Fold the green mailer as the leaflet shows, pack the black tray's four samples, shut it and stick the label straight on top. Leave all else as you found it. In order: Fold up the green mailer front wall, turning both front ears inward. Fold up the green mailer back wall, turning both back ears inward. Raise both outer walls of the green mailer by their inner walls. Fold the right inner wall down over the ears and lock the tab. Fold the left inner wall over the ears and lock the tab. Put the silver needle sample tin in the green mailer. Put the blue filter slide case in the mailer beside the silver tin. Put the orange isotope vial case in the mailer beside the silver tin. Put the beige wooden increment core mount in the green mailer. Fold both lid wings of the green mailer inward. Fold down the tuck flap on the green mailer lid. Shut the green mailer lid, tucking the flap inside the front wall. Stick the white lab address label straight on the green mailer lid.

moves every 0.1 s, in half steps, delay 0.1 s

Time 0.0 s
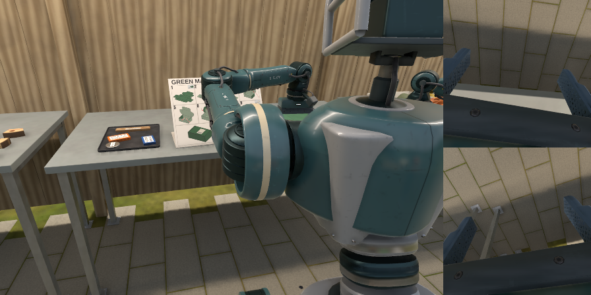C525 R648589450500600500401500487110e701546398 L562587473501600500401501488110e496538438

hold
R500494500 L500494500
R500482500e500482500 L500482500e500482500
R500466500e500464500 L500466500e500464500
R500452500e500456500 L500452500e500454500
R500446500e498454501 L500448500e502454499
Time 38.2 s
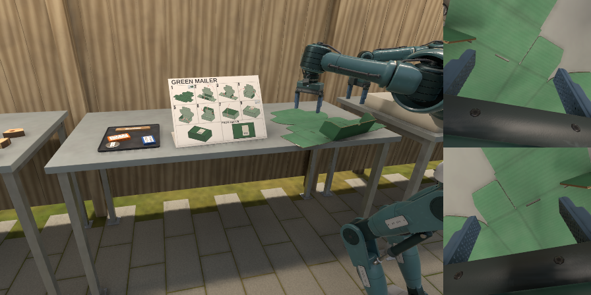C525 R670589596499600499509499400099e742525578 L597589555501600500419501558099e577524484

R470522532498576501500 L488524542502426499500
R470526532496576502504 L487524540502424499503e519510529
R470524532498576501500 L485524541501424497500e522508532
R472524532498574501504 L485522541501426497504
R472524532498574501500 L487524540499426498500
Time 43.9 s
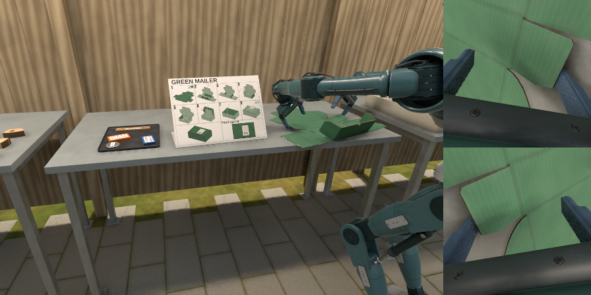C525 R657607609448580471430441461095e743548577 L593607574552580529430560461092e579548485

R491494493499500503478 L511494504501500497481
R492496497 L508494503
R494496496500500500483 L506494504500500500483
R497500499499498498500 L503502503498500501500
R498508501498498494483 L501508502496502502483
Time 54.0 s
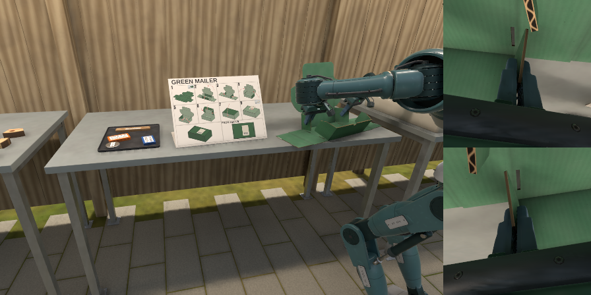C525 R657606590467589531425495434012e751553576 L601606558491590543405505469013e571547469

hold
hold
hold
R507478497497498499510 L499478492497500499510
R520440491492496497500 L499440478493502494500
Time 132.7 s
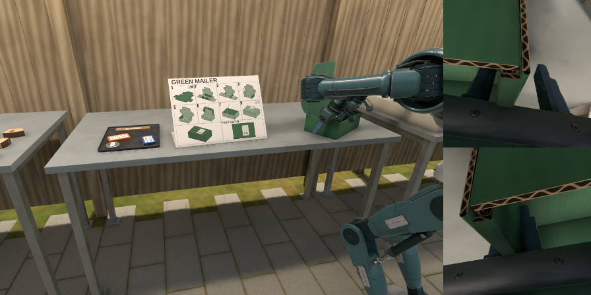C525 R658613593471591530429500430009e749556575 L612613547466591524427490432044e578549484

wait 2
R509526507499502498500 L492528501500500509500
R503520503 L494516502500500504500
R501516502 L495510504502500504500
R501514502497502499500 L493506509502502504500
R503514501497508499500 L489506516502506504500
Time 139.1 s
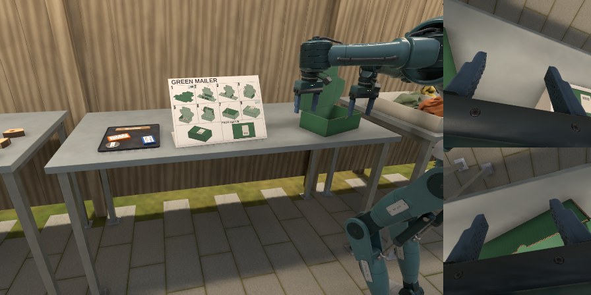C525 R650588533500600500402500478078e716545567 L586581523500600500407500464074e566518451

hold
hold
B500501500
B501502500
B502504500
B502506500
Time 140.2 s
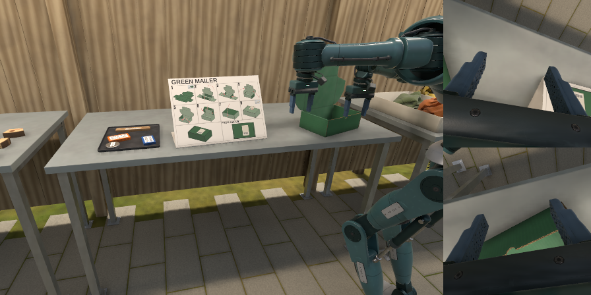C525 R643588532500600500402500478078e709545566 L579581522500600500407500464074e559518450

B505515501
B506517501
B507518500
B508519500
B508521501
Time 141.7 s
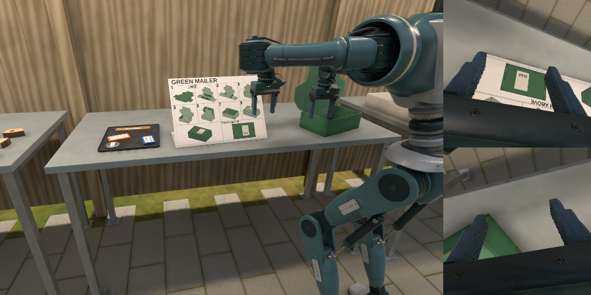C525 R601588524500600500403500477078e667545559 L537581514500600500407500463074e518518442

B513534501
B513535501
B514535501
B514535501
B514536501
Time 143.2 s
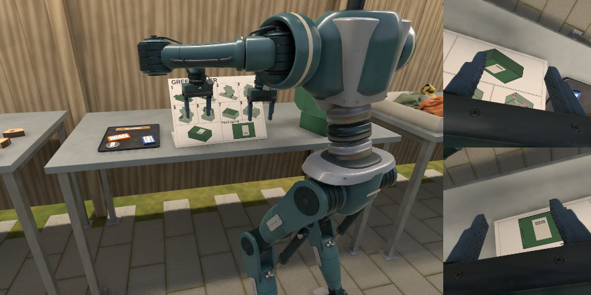C525 R533588512500600500403500476078e599545548 L470580501500600500408500461074e452518428

B515541501
B515541502
B515540502
B515539501
B515539501
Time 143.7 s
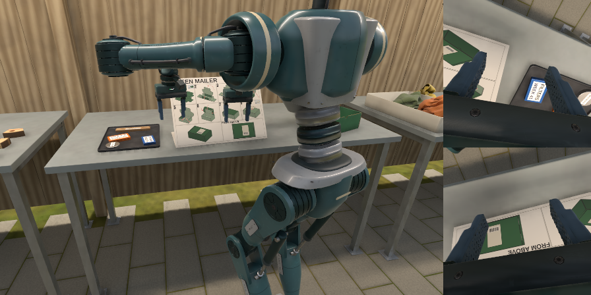C525 R510588507500600500403500475078e575545543 L446581496500600500408500461074e428518423

B515540501
B515540501
B515538501
B515538502
B514537502
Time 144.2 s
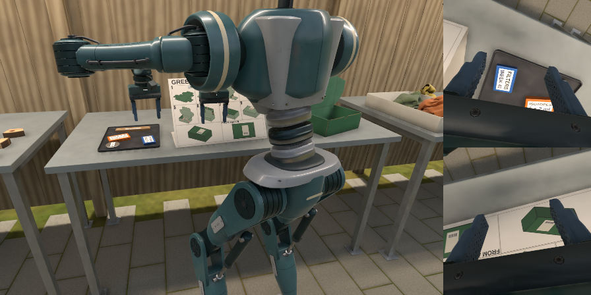C525 R489588503500600500403500475078e556545540 L425581491500600500408500461074e410518419

B513537501
B513536501
B514535501
B514534501
B513534501
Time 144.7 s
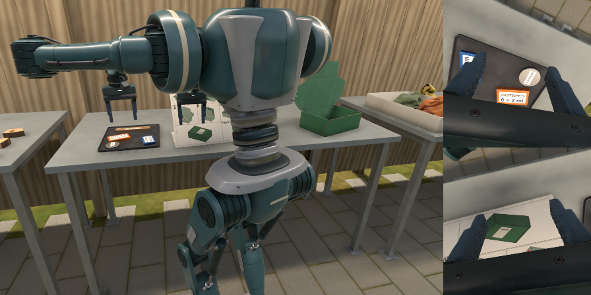C525 R465588498500600500403500474078e530545535 L402581486500600500408500460074e385518413

B512533501
B512532501
B512531501
B511530501
B510528501
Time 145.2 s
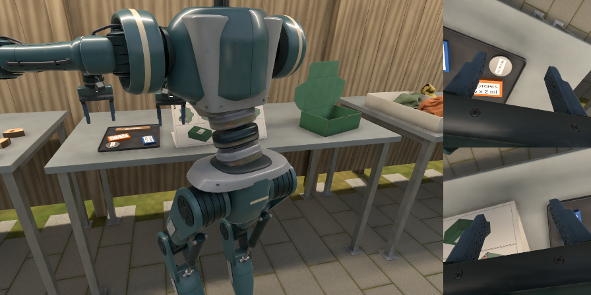C525 R447588494500600500404500474078e511545531 L383581482500600500408500460074e366518409

B510527501
B510526501
B510525501
B509523501
B508522501
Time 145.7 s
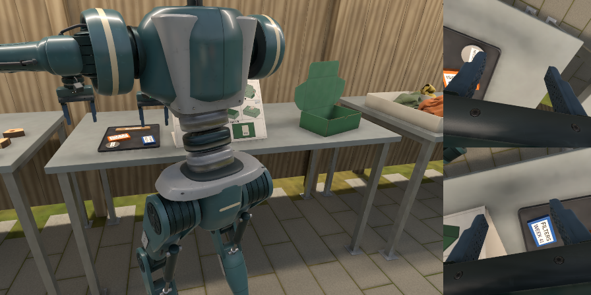C525 R431588491500600500404500473078e496545528 L368581478500600500409500459074e352518405

B508520501
B507520500
B507518500
B506516501
B506515501
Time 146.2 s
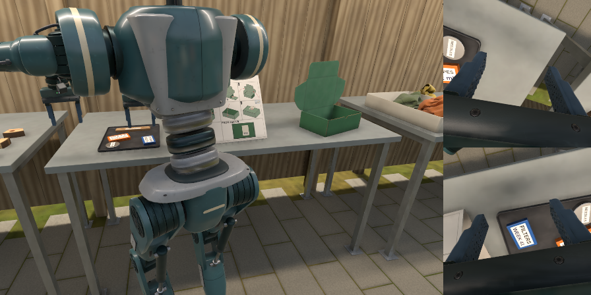C525 R420588488500600500404500473078e485545526 L357581476500600500409500459074e341518403

B505513500
B504512500
B504510501
B503508501
B503507500
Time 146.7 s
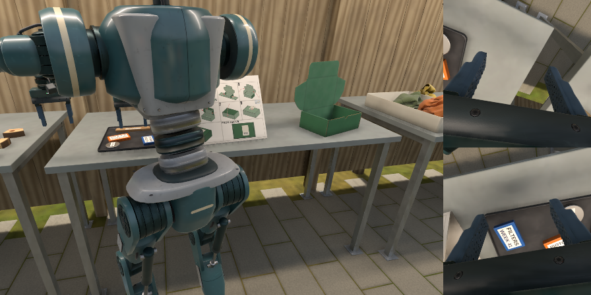C525 R414588487500600500404500473078e478545525 L351581474500600500409500459074e334518401

B502506500
B501504500
hold
hold
hold
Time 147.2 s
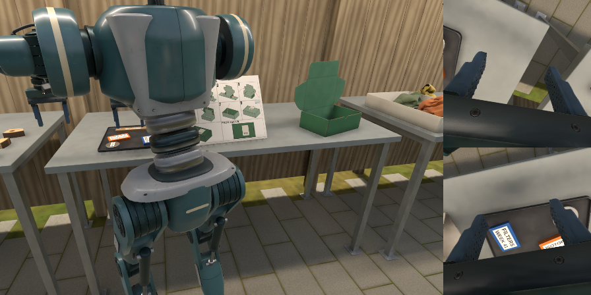C525 R412588486500600500404500473078e477545524 L349581474500600500409500459074e333518400

hold
R449510522
R400520546
R382524554500498500500
R389522550
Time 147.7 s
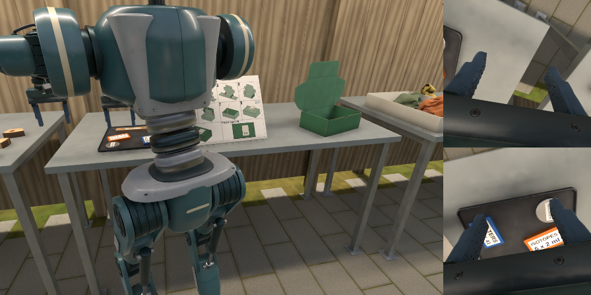C525 R395591494501600499404500473078e466543519 L349581474500600500409500459074e333518400

R432512529
hold
R496500502
R500500500503500501500
hold
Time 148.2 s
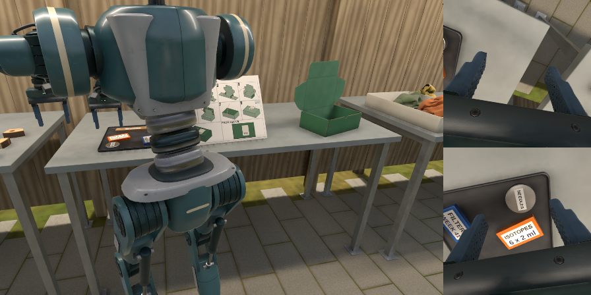C525 R386593498500600500404500472078e460541515 L349581474500600500409500459074e333518400

R498506501500500500496
R497530508
R496554515500500500495
R494562516500500500496
R495562513e497516488
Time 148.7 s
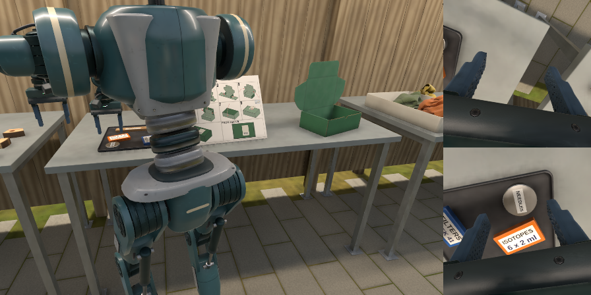C525 R385603501501600500404500472070e459545513 L349581474500600500409500459074e333518400

R496554511
R499544507
R500540504
R499534503
R500520500
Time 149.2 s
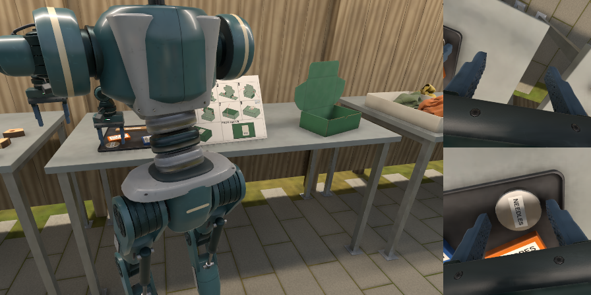C525 R385615502501600500404500472070e459549510 L349581474500600500409500459074e333518400

hold
hold
R500498500500500500495
hold
R500500500500500500495
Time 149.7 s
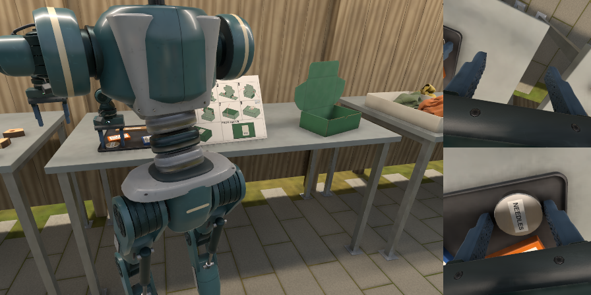C525 R385616502500600500404500472065e459549510 L349581474500600500409500459074e333518400

hold
R500500500500500500495
hold
R500500500500500500495
hold
R500500500500500500495
R500500500500500500504
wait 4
R500498500
hold
hold
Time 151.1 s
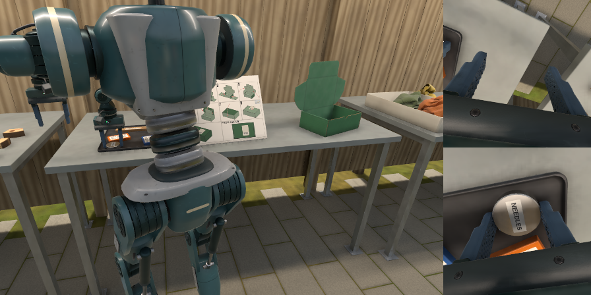C525 R385616502500600500404500472055e459549510 L349581474500600500409500459074e333518400

hold
R500458500
R502416499
R511406495
R528414490e520468535
R560432478e542482543
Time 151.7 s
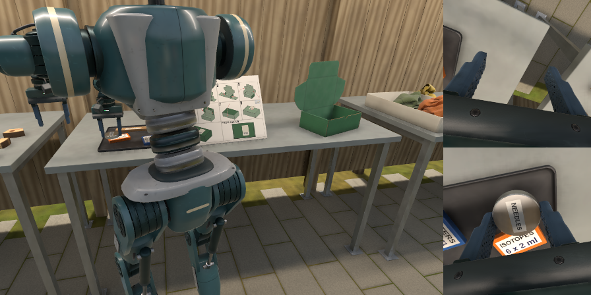C525 R386599501500600500404500472055e462543516 L349581474500600500409500459074e333518400

R590446467e566498546 L509500505
R610452461e576504544 L546506526
R617458462e578504538 L585514550
R619468479e584484544 L603520562
R623478497499498498500e595474544 L608518564
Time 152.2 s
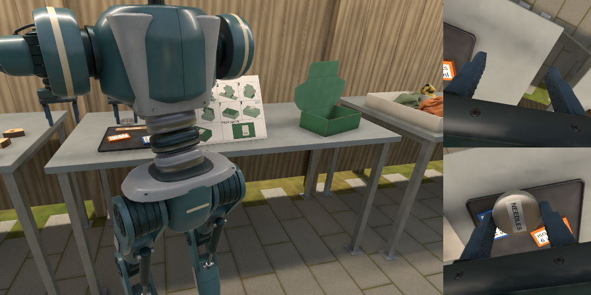C525 R413585493499600501404499472055e482541528 L362583481500600500409500459074e335520414

R624488518499496498500e614482536 L605518561
R625496533497496499500e630488522 L605518561
R627500541499496498500e643484512 L606518563
R625502542499496498500 L603516562
R627500541499496498500 L605518561
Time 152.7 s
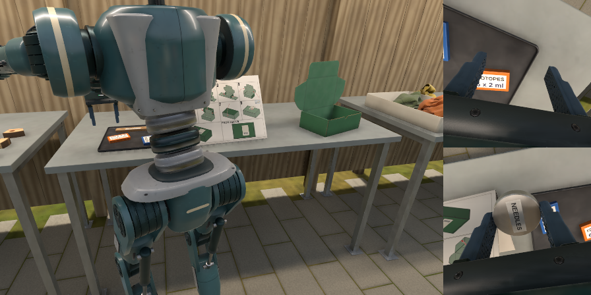C525 R447582500499600501405500469055e519536533 L391588498500600500409500459074e347525441

R627498541499494498500 L608518562500498500500
R628498543 L608518562e583512580
R617498539502496499500 L597516558e581508567
R571500524 L559508535
hold
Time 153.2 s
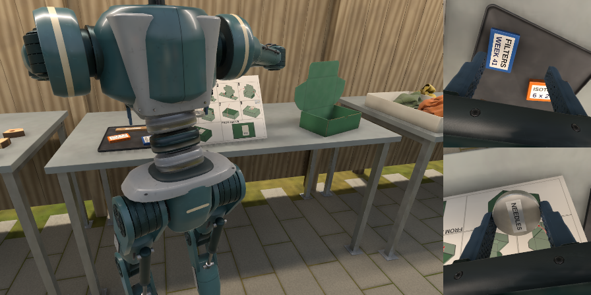C525 R480582510499600501406500465055e555524519 L419592514500600499409499458074e368529461

R498500501499500498500
hold
L500500500
hold
L495516504500502500495
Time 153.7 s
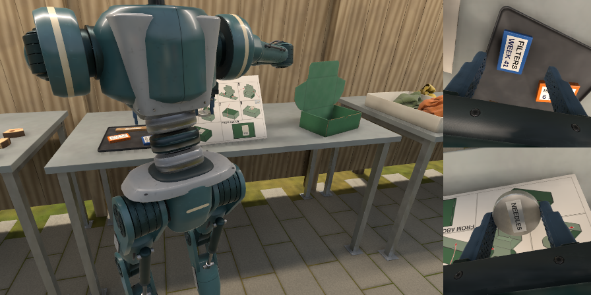C525 R480582511500600500406500465055e555524519 L420592514500600500409500458074e368529461

L492542512
L490560517500502500496
L490564517502504499500
L491558515
L494550511
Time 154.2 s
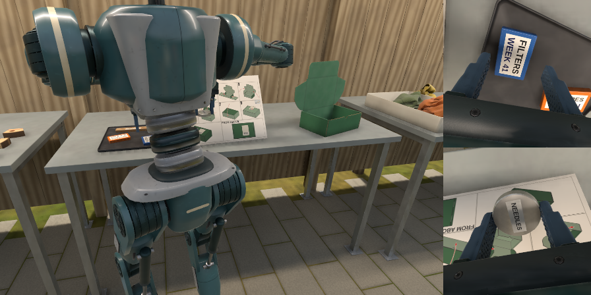C525 R480582511500600500406500465055e555524519 L418605518500600500408500460065e371536461

L496542506
L499536503
L500526500e508506503
L500512500
hold
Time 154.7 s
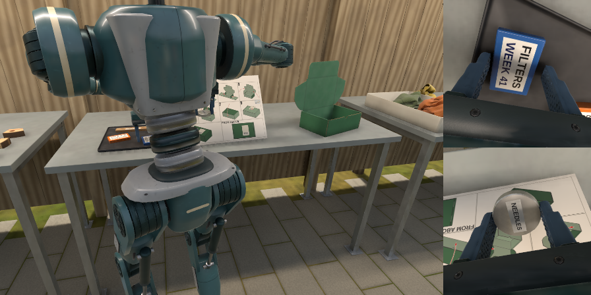C525 R480582511500600500406500465055e555524519 L417615519500600500408500460065e374540461

hold
L500498500500500500495
hold
L500500500500500500495
L500500500500500500495
hold
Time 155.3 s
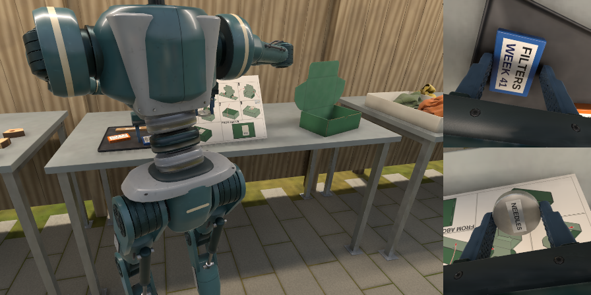C525 R480582511500600500406500465055e555524519 L417615519500600500408500460056e374540461

L500500500500500500495
hold
L500500500500500500495
hold
L500500500500500500495
L500500500500500500504
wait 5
L500498500
hold
hold
hold
L500478500
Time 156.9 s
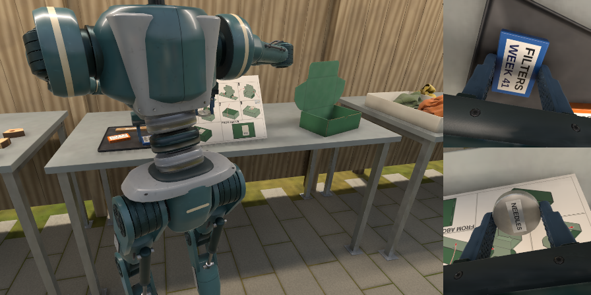C525 R480582511500600500406500465055e555524519 L417615519500600500408500460051e374539461

L500456500
L500448500
L499448492
L492448462498496501500
L484450428498490501500
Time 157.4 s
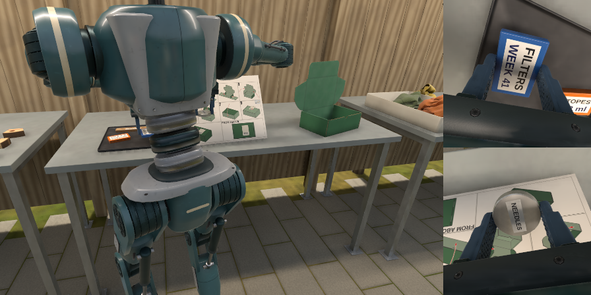C525 R480582511500600500406500465055e555524519 L417603517500600500408500460051e368533459

L481450412500488500500e433472455
L480450408500488500500e435468452
L480452408497488499500
L481450410497486499500
L481450410498486501500
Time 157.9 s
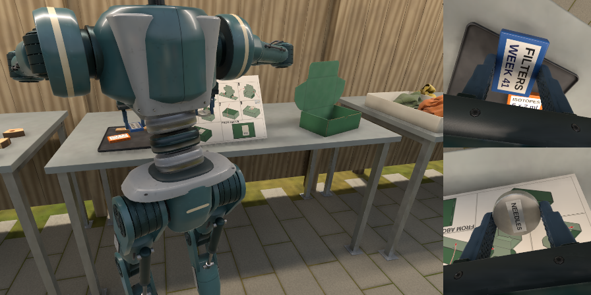C525 R480582511500600500406500465055e555524519 L411589494500600501413500450051e351526446

L483454416498488501500
L490472448
L497492482
R501500502 L499500498
hold
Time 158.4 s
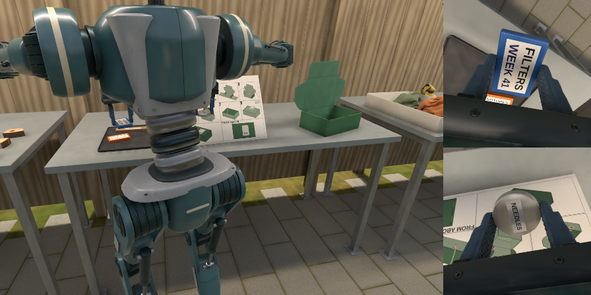C525 R480582511500600500406500465055e555524519 L408581480500600500417500444051e345523439

hold
B500499500
B499497499
B499495499
B498493498
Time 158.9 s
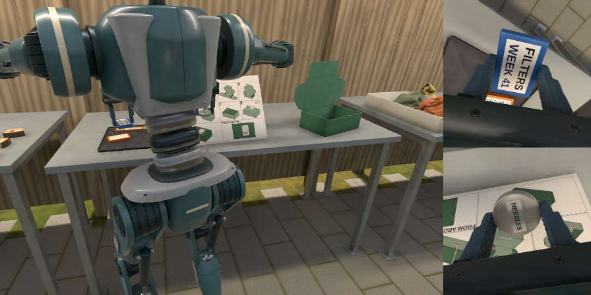C525 R482582511500600500406500465055e557524519 L409581480500600500417500445051e346523439

B498491498
B498489497
B497487497
B497485497
B496483496
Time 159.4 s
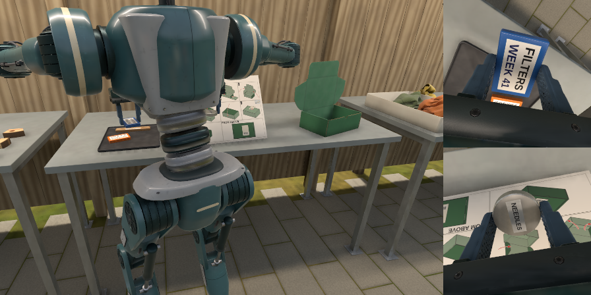C525 R489582513500600500406500466055e564524520 L416581483500600500416500445051e353523443

B496481495
B495480495
B495479495
B495476494
B495475494
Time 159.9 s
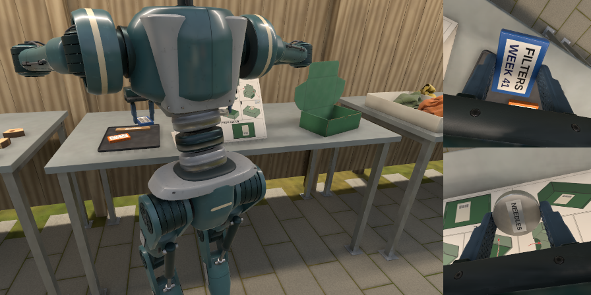C525 R502582517500600500405500468055e577524522 L428581488500600500415500447051e364523449

B494473494
B493472493
B493470492
B493469492
B493467492
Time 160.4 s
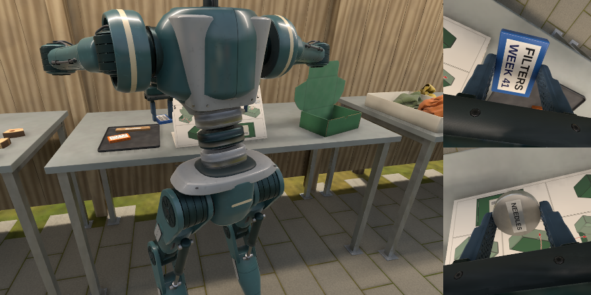C525 R520582521500600500404500470055e595524525 L446581495500600500414500450051e381523457

B492466492
B492465492
B492465492
B492463491
B491462491
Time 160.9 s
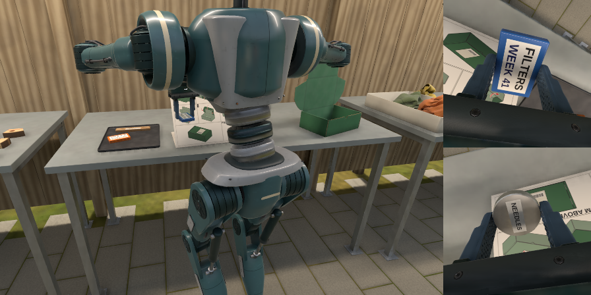C525 R542582526500600500404500473055e617524527 L467581502500600500412500452051e401523467

B491462490
B491462490
B491461490
B491460491
B491460491
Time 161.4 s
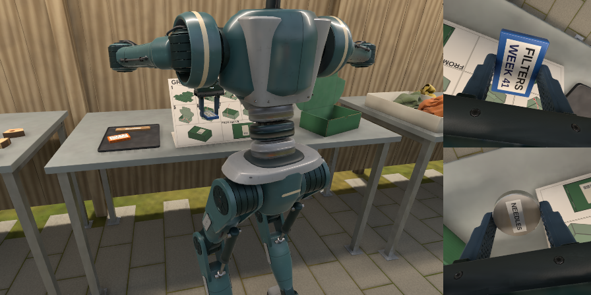C525 R567582531500600500403500477055e642524529 L491581509500600500410500456051e423523477

B491460491
B491461490
B491460490
B491461490
B491460490
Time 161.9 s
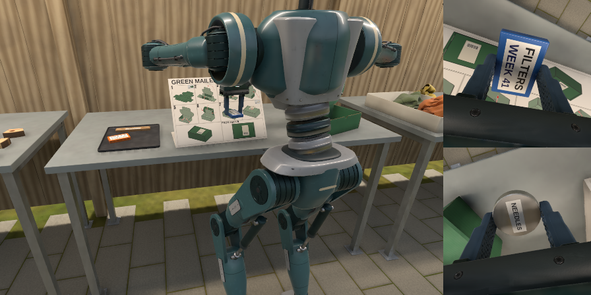C525 R590582534500600500402500480055e662524530 L513581515500600500409500459051e442523484

B491461491
B491461491
B491462491
B491463491
B492463491
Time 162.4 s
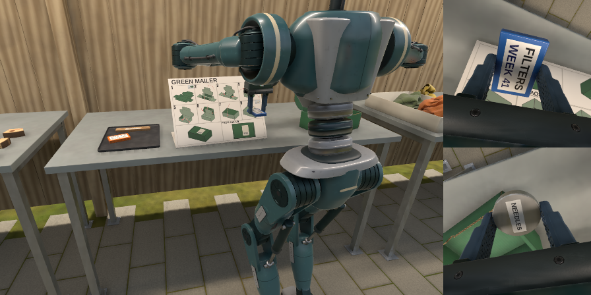C525 R617582537500600500401500484055e692524530 L540581521500600500407500462051e470523493

B492464491
B492464491
B492466492
B492467492
B493468492
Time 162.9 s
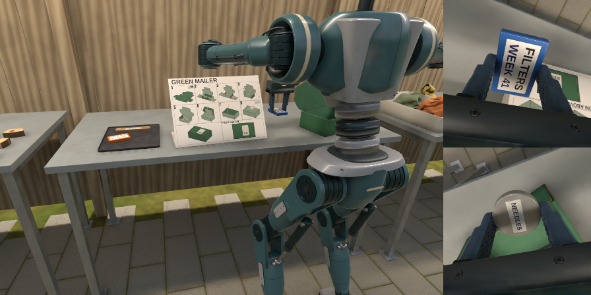C525 R640582539500600500401500487055e714524529 L562581525500600500406500465051e492523500

B493470492
B494471493
B494472494
B494473494
B494475494
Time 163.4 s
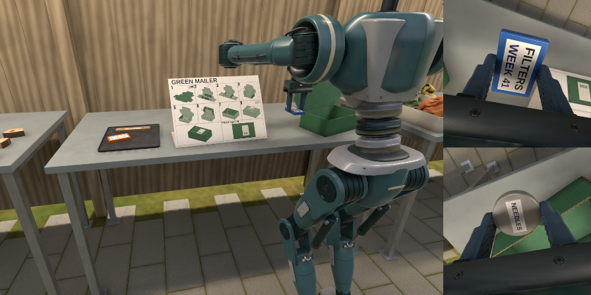C525 R658582540500600500400500490055e733524528 L580581528500600500405500468051e509523505

B495477494
B495479495
B495481495
B496482495
B497483496
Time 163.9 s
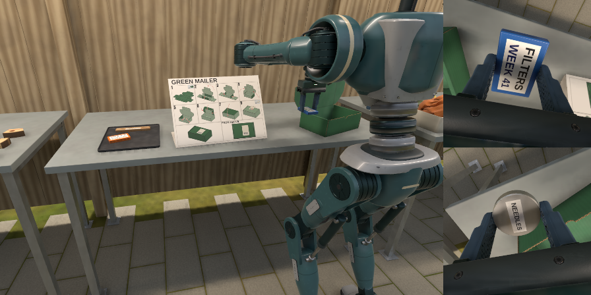C525 R672582539500600500400500492055e746524526 L594581530500600500405500470051e522523508

B497485497
B497488497
B498490497
B498492498
B498494499
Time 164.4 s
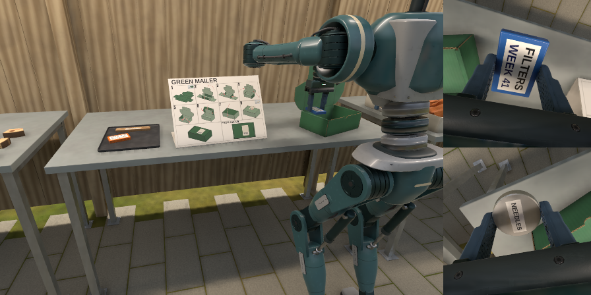C525 R680582540500600500400500493055e754524525 L601581531500600500404500471051e529523510

B499496499
B500497499
hold
hold
hold
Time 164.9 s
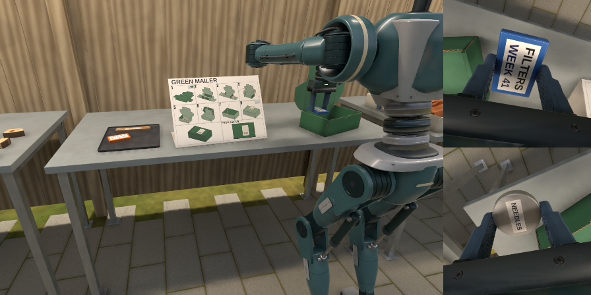C525 R681582540500600500400500494055e755524525 L603581531500600500404500471051e531523510

R460506533500488500500
R418512568500476500500
R402514582500472500500
R404514581500470500500
R405512578502470499500
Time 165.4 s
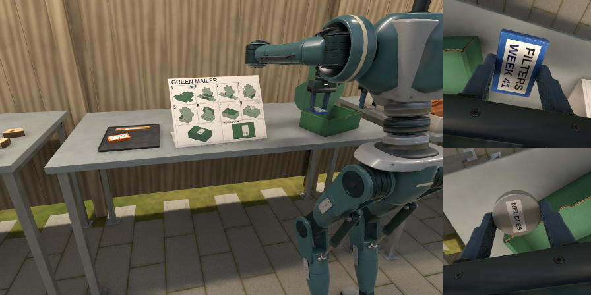C525 R662585556500600499404500474055e736533543 L603581531500600500404500471051e531523510

R406512580503472501500e402510556
R404514581501470502500e401504547
R410518578501472502500e403504538
R429534562503478501500
R451554543503484501500
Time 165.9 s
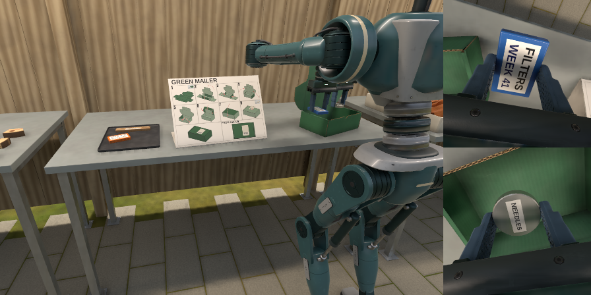C525 R638590576500600499413500450055e710536555 L603581531500600500404500471051e531523510

R475574522
R494582507
R503566501
R503542501
R500532500
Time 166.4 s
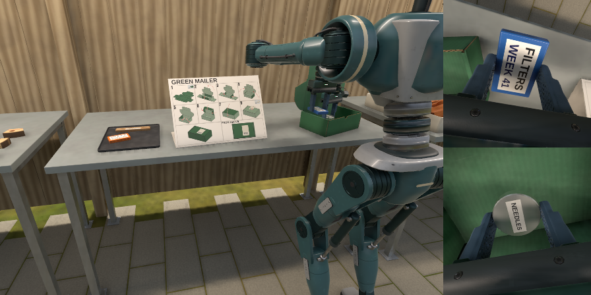C525 R635608579500600500415500448055e705543553 L603581531500600500404500471051e531523510

R501534497
R500536500
R501538502
R502526499
hold
